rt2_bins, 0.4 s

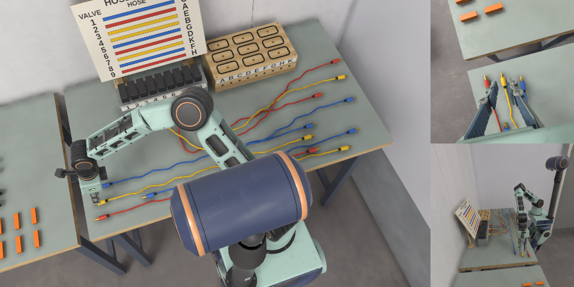R 342 502 82, -1 20 -98, 100 0 -1, 26. Base. Camera -208 216 1295, 44 -12 -89, -32 -95 -3

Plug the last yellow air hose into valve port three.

0 128 126 116 128 128 128 208 128 128 128
